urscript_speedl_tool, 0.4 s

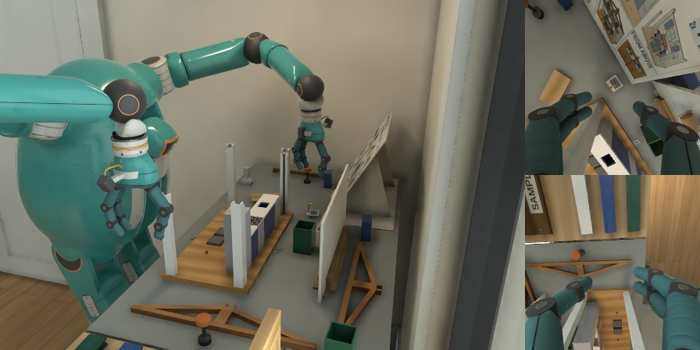R -227 376 725, 0 100 0, -95 0 30, 57, tips 0 -37 145, 12 37 146, -12 37 146. L 138 437 1216, 5 99 9, 61 4 -79, 57, tips 0 38 146, 12 -37 147, -12 -37 146. Base. Camera 584, 0 35 94, 100 1 0

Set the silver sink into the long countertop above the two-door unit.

speedl(in_tool([0.000, 0.000, 0.000, 0.00, 0.00, 0.00]), a=5) # right
rq_move(139) # right
set_thumb([0.000, 0.000, 0.000]) # right
set_index([0.000, 0.000, 0.000]) # right
set_middle([0.000, 0.000, 0.000]) # right
speedl(in_tool([-0.015, 0.005, 0.140, 0.00, 0.00, 0.00]), a=5) # left
rq_move(138) # left
set_thumb([0.000, 0.000, 0.000]) # left
set_index([0.000, 0.000, 0.000]) # left
set_middle([0.000, 0.000, 0.000]) # left
set_base([0.000, 0.000, 0.000])
